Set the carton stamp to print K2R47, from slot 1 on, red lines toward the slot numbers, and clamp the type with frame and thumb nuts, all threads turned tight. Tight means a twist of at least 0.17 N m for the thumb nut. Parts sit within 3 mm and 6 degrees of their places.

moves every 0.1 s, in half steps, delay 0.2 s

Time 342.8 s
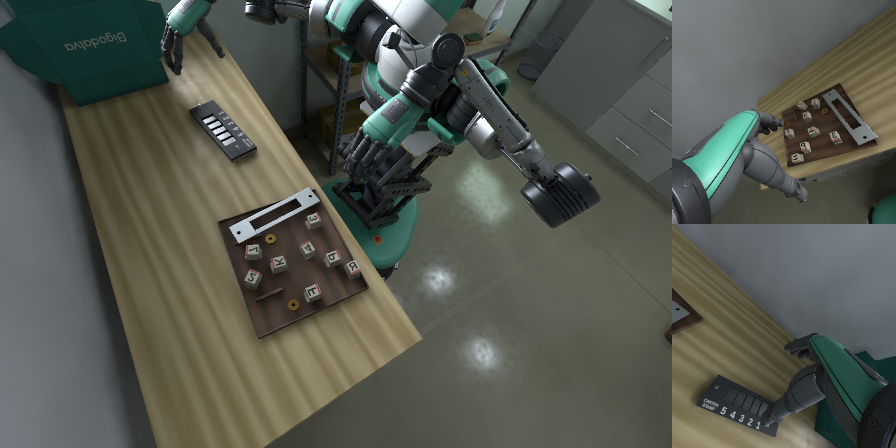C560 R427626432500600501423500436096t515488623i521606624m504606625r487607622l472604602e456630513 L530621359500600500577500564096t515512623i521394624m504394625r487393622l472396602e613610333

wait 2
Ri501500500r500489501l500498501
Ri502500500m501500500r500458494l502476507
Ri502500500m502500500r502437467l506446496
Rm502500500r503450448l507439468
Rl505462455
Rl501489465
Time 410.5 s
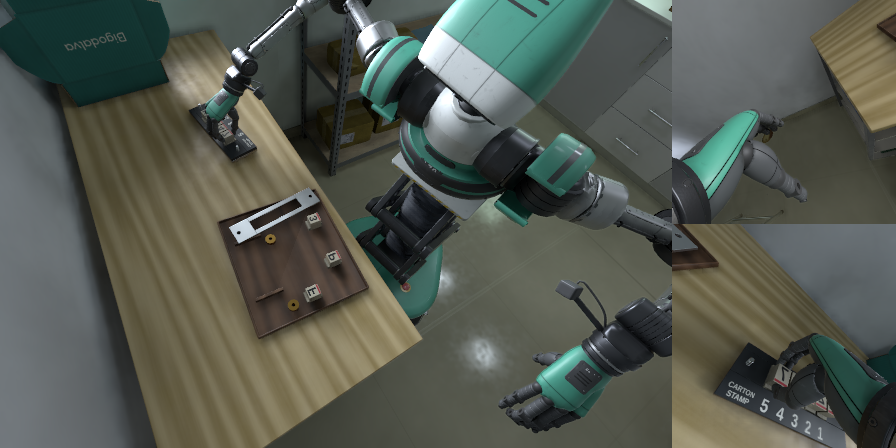C560 R433687433499600500424500435026t515527624i524568625m507568625r490543556l478542551e515603491 L602653258500600500572500569096t515512623i521394624m504394625r487393622l472396602e690624318

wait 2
Rt501510498i499495499m500495499
Rt499500500i500499500m500499500
Rt500499500i500501500m500501500
Rt500499500i500502500m500502500
Rt500499500i500503500m500502500
Rt500498500i500503500m500503500
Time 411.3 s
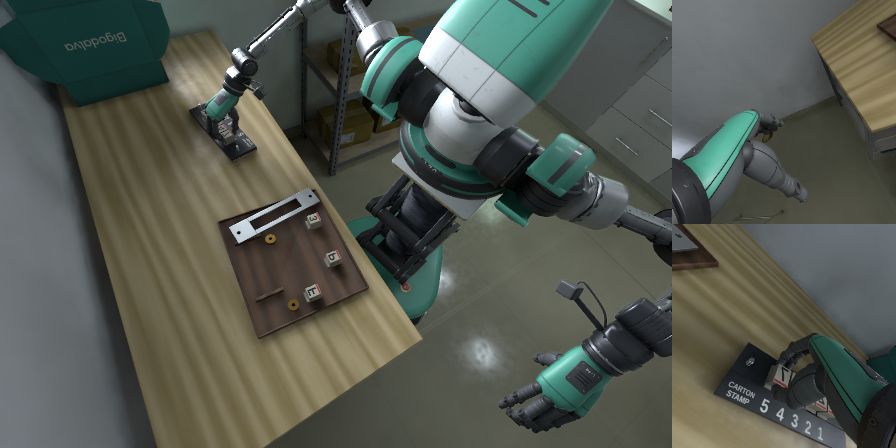C560 R433687433499600500424500435029t515525624i524569626m507569625r490543556l478542551e515603491 L602653258500600500572500569096t515512623i521394624m504394625r487393622l472396602e690624318

Rt500497500i500503500
Rr500499502l500499501
Rt500498500m500501500r500500504l501498505
Rr500499504l500499504
R500488500t500499500l501498504
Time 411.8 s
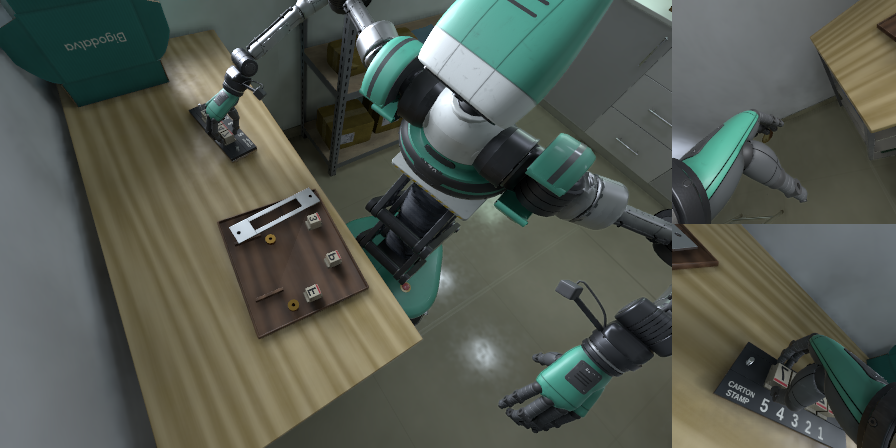C560 R433687433499600500424500435035t515522624i524573626m507572625r490543556l478541551e515603491 L602653258500600500572500569096t515512623i521394624m504394625r487393622l472396602e690624318

R501470502r500497504l501499504
R507448492500498500500t500494500i500505500m500505500r500498504l501499504
R516430478500496500500t500489500i500511500m500511500r500499504
R530432454500482500500t500487500i500513500m500513500r500500502
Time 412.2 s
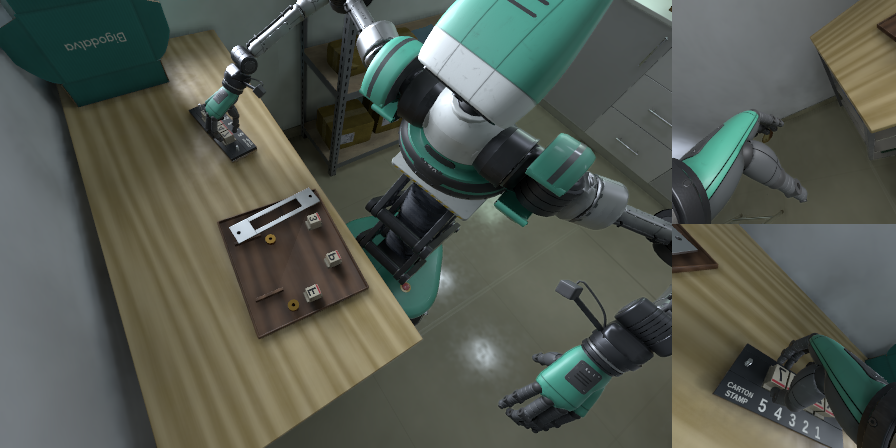C560 R433684433499600500424500435037t515521624i524573626m507573625r490541561l479539556e516603491 L602653258500600500572500569096t515512623i521394624m504394625r487393622l472396602e690624318

R545452431500460500500r500500502l500500501
R554474417498444501500
R556490413497438502500
R556496413496436501500
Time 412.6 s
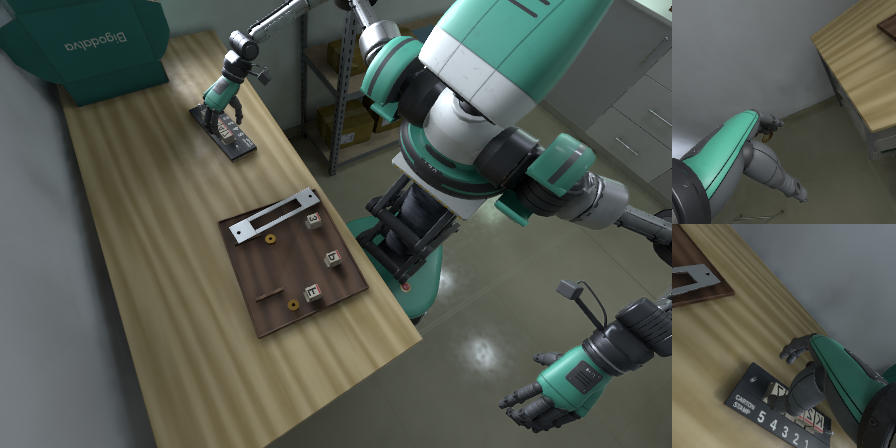C560 R439671423499600501434500425062t515509624i524586626m507585625r490540565l479539559e519602492 L603653258500600500572500569096t515512623i521394624m504394625r487393622l472396602e690624318

R554500414496436501500
R554500414496436501500
R554500414496436501500
R553500415496436501500
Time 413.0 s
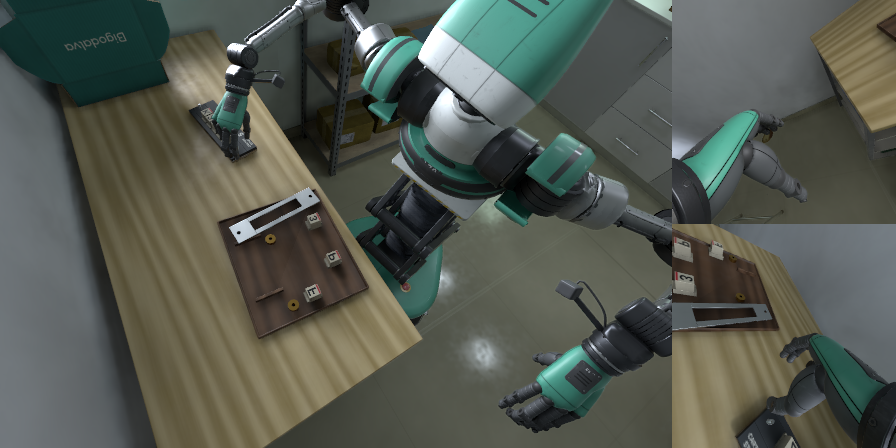C560 R451670404498600497476497403065t515507624i524587626m507587625r490540566l479539560e511609490 L602653258500600500572500569096t515512623i521394624m504394625r487393622l472396602e690624318

R553500415496436498500
R554504414496438498500
R554514414496438498500
R549530420497450500500
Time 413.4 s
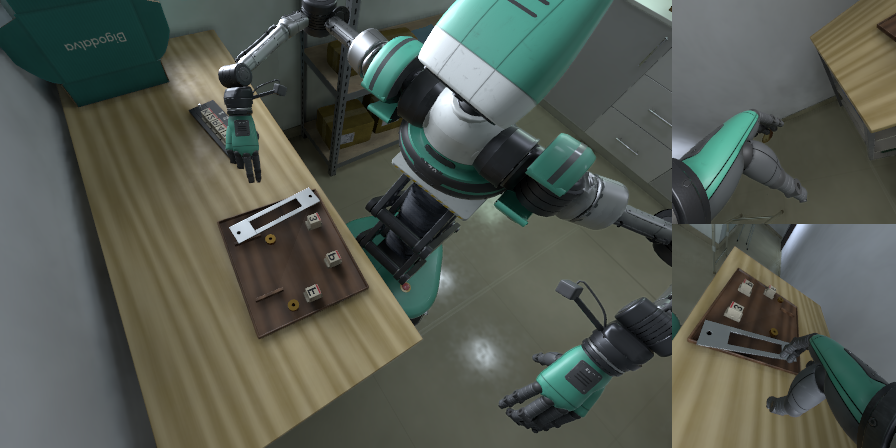C560 R463670385500600494525494403065t515507624i524587626m507587625r490540566l479539560e497618482 L602653258500600500572500569096t515512623i521394624m504394625r487393622l472396602e690624318

R539552436499472498500
R525560460499488498500
R510552484
R502536499
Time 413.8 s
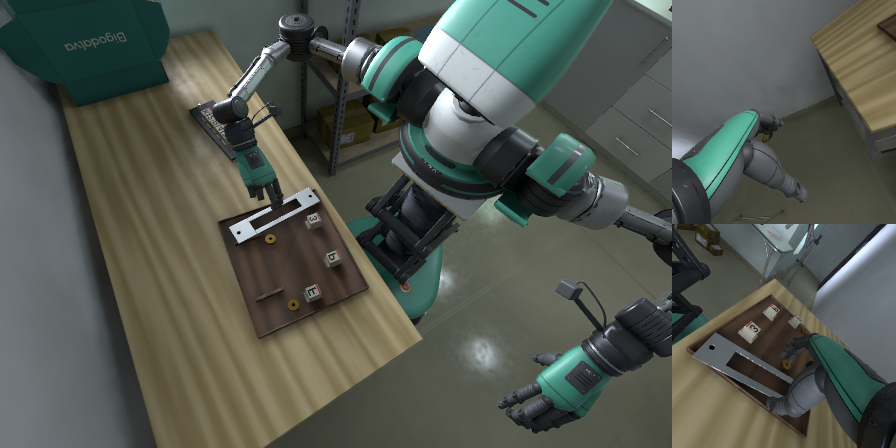C560 R473677368504600493557492418065t515507624i524587626m507587625r490540566l479539560e485628467 L602654258500600500572500569096t515512623i521394624m504394625r487393622l472396602e690624318

R501524502
R500514500
R500508500
hold
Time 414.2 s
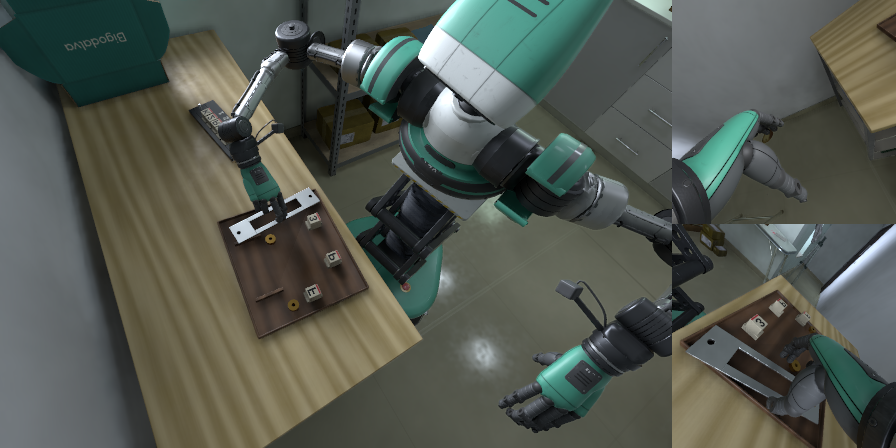C560 R474686366504600493559492419065t515507624i524587626m507587625r490540566l479539560e484631465 L602653258500600500572500569096t515512623i521394624m504394625r487393622l472396602e690624318

hold
hold
R500500500
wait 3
R500504497
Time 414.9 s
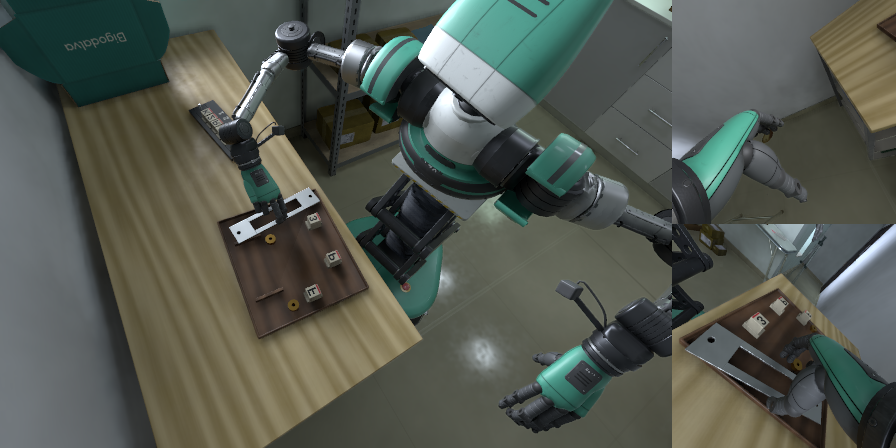C560 R474687366504600492558492419065t515507624i524587626m507587625r490540566l479539560e484631465 L602653258500600500572500569096t515512623i521394624m504394625r487393622l472396602e690624318

R501512494502500499500
R501516494
R500516497
R502512499
R502510499
